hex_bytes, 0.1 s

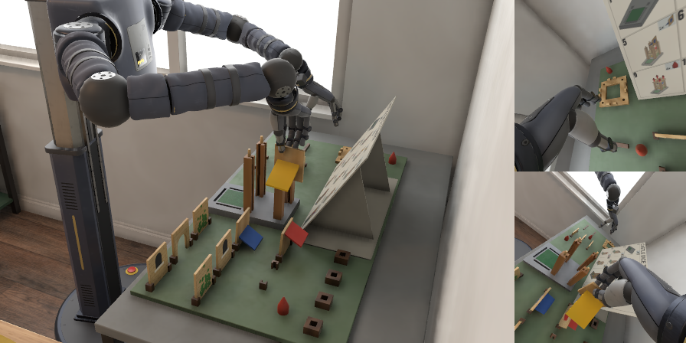R 65 506 1045, 1 100 2, 33 -2 94, 1, tips 16 41 124, 21 59 125, 4 56 125, -13 53 122, -28 55 110. L 212 650 1518, 0 100 -1, -100 0 -9, 88, tips 15 5 125, 21 -97 127, 4 -99 125, -12 -100 122, -28 -100 105. Base. Camera 784, 1 48 88, 100 -2 0

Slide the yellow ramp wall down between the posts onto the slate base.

8178587C27F88058E3FFF80080080080080080080080080080080080080080080080080080080080080013F800800800800800800800800800800800800800800800800800800
